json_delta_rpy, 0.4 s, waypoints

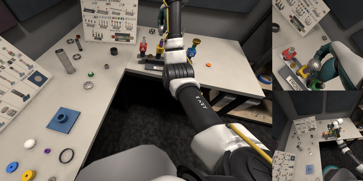R 655 -355 259, 1 0 -100, 100 -10 1, 32, tips 15 21 124, 24 69 125, 7 68 125, -10 43 56, -22 41 51. Base. Head -18 48. Camera 122 -29 542, 55 -20 -81, -31 -95 3

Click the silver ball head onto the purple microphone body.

{"arm": {"position": {"x": -4.4, "y": -12.5, "z": -19.1}, "rotation": {"roll": -0.4, "pitch": 0.2, "yaw": -1.0}, "grip": 0.18, "thumb": {"thumb_x": 1.2, "thumb_y": 21.1, "thumb_z": -5.0}, "index": {"index_x": -0.7, "index_y": -9.7, "index_z": -2.0}, "middle": {"middle_x": -0.5, "middle_y": -9.7, "middle_z": -2.9}, "ring": {"ring_x": -0.1, "ring_y": 0.3, "ring_z": -0.2}, "little": {"little_x": 0.7, "little_y": -0.5, "little_z": 0.5}}, "base": {"forward": 0.0, "left": 0.1, "turn_left": 0.0}}
